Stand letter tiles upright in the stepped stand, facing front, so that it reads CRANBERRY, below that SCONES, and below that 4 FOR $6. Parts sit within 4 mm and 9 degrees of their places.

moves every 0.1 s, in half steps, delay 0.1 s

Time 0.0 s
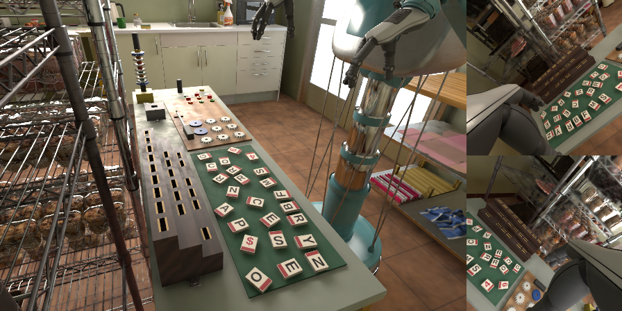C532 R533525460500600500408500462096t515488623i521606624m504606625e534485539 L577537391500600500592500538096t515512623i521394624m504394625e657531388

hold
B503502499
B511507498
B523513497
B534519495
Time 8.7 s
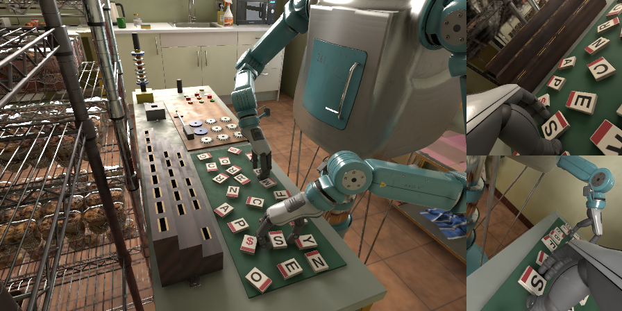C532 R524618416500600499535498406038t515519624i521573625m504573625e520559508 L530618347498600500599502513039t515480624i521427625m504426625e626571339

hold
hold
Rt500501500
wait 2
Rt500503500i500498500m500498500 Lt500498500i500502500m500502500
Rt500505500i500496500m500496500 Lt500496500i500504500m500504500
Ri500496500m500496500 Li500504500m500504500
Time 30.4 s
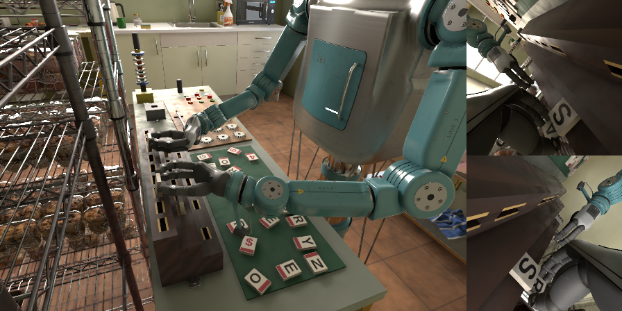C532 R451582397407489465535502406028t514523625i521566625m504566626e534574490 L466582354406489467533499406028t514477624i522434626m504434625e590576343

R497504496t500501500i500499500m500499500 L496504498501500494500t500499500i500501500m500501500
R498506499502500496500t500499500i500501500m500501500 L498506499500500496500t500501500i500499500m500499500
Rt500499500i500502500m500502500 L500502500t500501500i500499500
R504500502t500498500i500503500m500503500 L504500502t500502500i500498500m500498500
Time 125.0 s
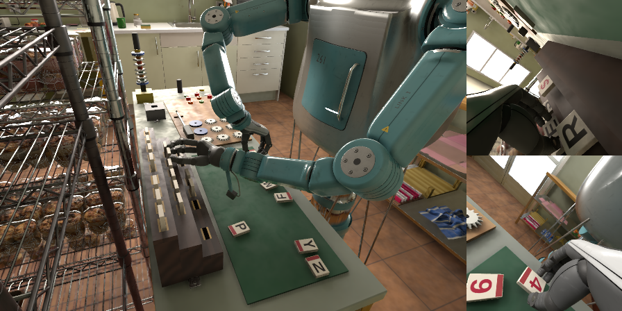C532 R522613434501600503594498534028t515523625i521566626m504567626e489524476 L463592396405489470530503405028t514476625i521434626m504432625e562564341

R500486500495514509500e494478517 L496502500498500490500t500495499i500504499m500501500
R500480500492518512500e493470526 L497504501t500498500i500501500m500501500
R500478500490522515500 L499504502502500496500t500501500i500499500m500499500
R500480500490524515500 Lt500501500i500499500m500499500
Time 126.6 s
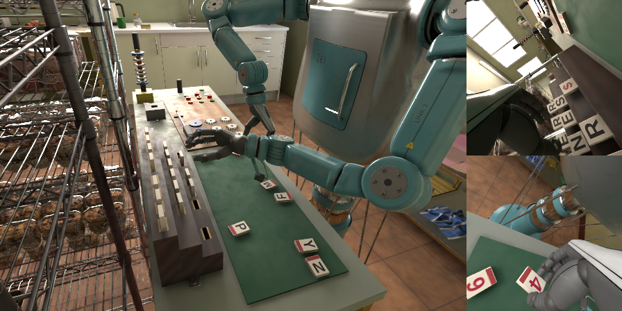C532 R518603427451586484585543471028t516523625i521566626m504566625e490519495 L481589392412515455547525415039t515480624i521426625m504427625e578570337

R489498465483516520500 L563516452531482489500e555504472
R487498460481516519500 L565518448529484488500
R485498454481516519500t499506499i499495499m500499500 L567518444530484486500
R485498447482514518500 L569518441530482486500
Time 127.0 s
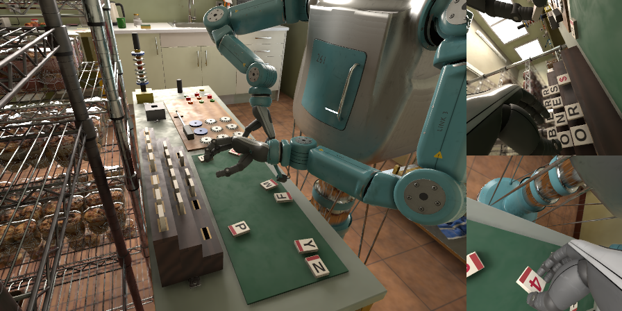C532 R514602418438576480575550455028t516523625i521566626m504566625e491527493 L495593381420534450560537429039t515480624i521426625m504427625e591570330

R486496441479514519500 L568516438528482485500
R485494434477512518500 L569516436528482485500
R483494428478512516500 L569516436528482485500e556470457
R481494423478512516500 L564514436528482485500
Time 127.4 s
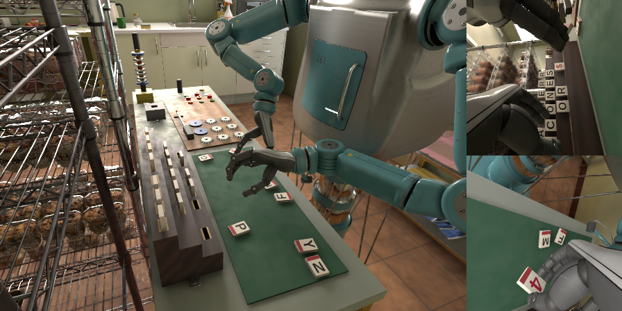C532 R510600404427564476563550441028t515523625i521566626m504567626e494535486 L511597367432553450573543446039t515480624i521426625m504427625e605566321

R480494420477510515500 L563512438527482482500
R480492420477508513500e513528453 L561510439527482482500
R480492420477508513500e514524451 L560510441526480484500
R480492420476508512500 L556510443526480484500
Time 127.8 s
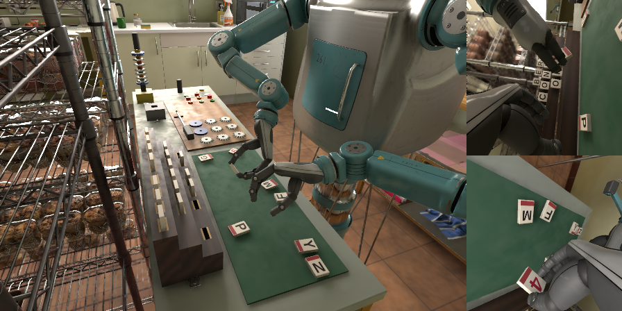C532 R506598387419552473553545429028t515523625i521566626m504567626e497542475 L524600354446571454584542466039t515480624i521426625m504427625e615556312

R480492420477506510500 L553510446527482482500
R480492420478506509500 L550508447525482482500
R480492420476506508500 L546508450525480482500
R478494421473506509500 L542510454525480482500
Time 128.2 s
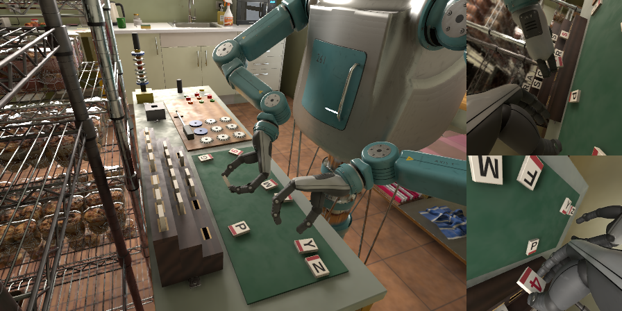C532 R501596369414541469546535419028t515523625i521566626m504567626e502548466 L536603343462585464593535486039t515480624i521426625m504427625e621544304

R477494423473506509500e530524455 L538510457524480483500
R478496425472506506500e532522456 L534512461524480483500
R479498428470506505500 L530512464527480482500
R478500439470506505500 L525514470527480482500
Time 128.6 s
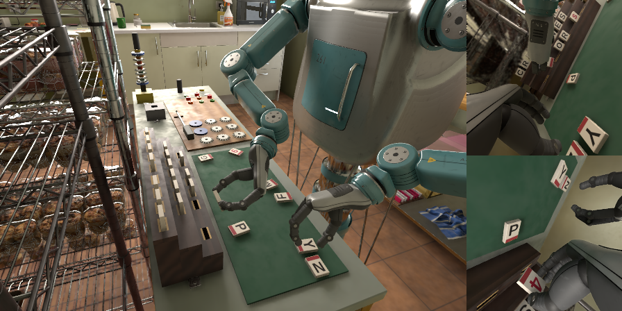C532 R496595353411530467540520410028t515523625i521566626m504567626e509553456 L544605335478595477597524506039t515480624i521426625m504427625e623533299

R479502449471506503500e550536472 L520516474525480482500
R480506460472506501500e553538480 L515518479525480482500
R483510471474506502500 L510518480523480482500
R486510484479506502500 L505516489519484485500
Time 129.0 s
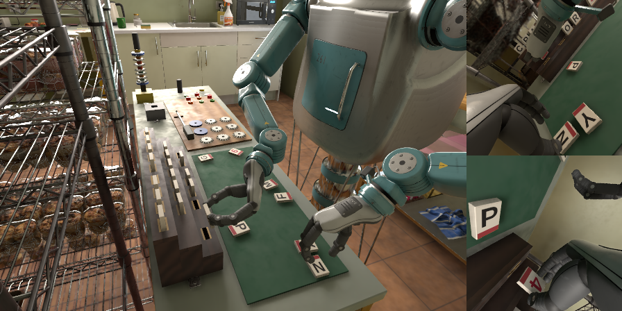C532 R492595344408522466535502406028t515523625i521566626m504567626e520560451 L548609331493600493597508523039t515480624i521426625m504427625e622528297

R491508491484504501500 L501512494514488489500
L499506497509494496500
L500502500503498499500
hold
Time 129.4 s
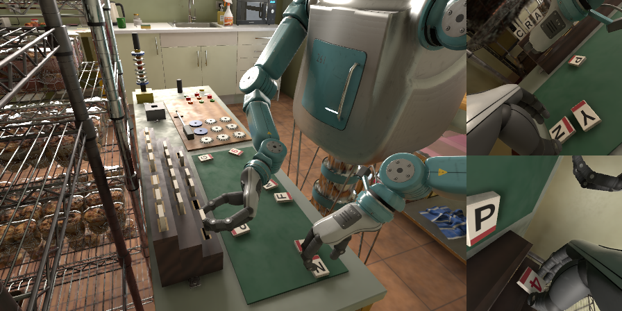C532 R491596343408519467533495406028t515523625i521566626m504567626e522561450 L549611331498600500596502529039t515480624i521426625m504427625e622527296

hold
R498508499 L498514499
R498516499 L499528497
R500518500 L501532498
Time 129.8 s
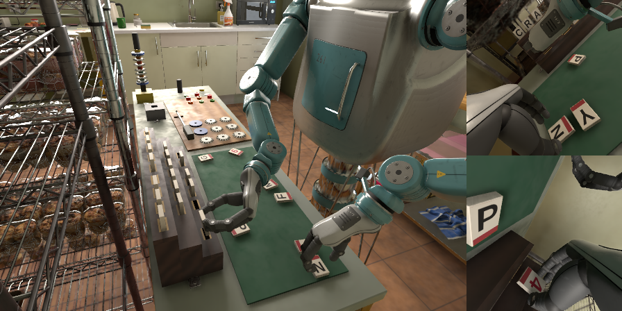C532 R490598343408519467533495406028t515523625i521566626m504567626e523561449 L548614330498600499596502529039t515480624i521426625m504427625e622529297

R500512500501500503500 L500526500
R497506501 L500518500
R495504502 L500512500t500497500i500503500m500503500
R499508502502500505500 Lt500495500i500505500m500505500
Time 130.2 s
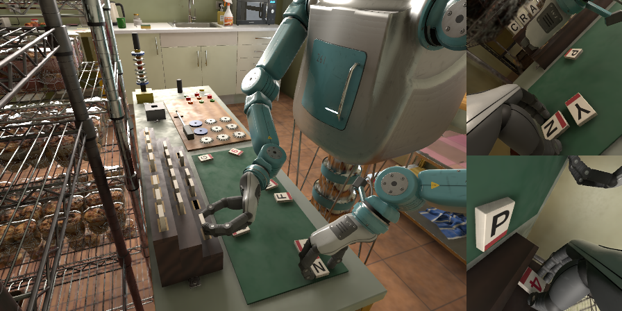C532 R490600343407518467533496406028t515523625i521566626m504567626e524562449 L548618331498600499596502529037t515480624i521428625m504428625e622532298

R503510499503500511500 Li500505500m500505500
R504508497502500510500 L501504498500500500500i500505500m500505500
L499498497t501496500i500505500m500505500
L499484497t501499500i500505500m500505500
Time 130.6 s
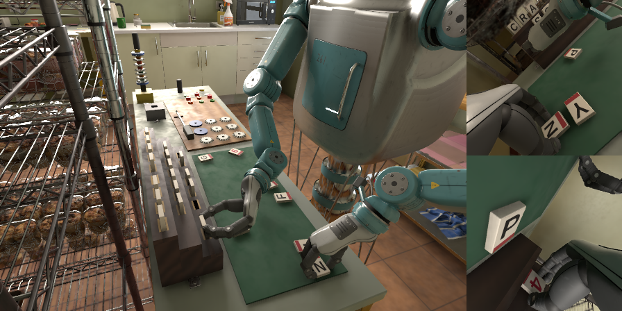C532 R490601343407513467533499406028t515523625i521566626m504567626e525562447 L549618330499600500596501529029t515477624i521433626m504433626e622532298

L500468500i500501500m500501500
L500474500t500495499i500502499m500500499
L500490500
Lt500493499i500503499m500502499
